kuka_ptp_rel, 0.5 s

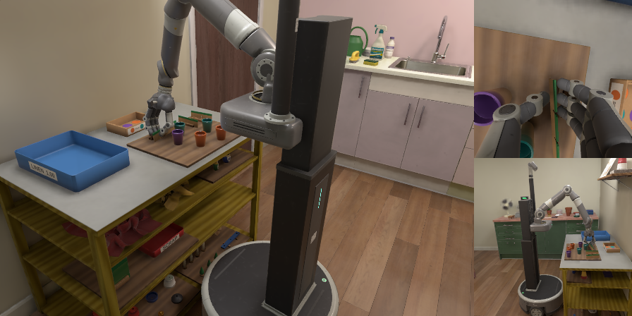R joints -11 48 -19 106 42 40 -65, 608 24 843, 9 22 -97, 99 11 12, 10, tips 0 -18 176, 30 16 178, 0 16 178, -30 19 179. Torso joints 815. Base. Camera -483 980 1433, 51 -73 -45, -82 -58 2

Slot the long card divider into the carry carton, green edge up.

PTP_REL {A1 1.34, A2 0.30, A3 -0.11, A4 -0.63, A5 -0.69, A6 0.71, A7 -0.93}
GRIP(10.3)
SET_ring({ring_x 0.0, ring_y 0.5, ring_z 1.4})
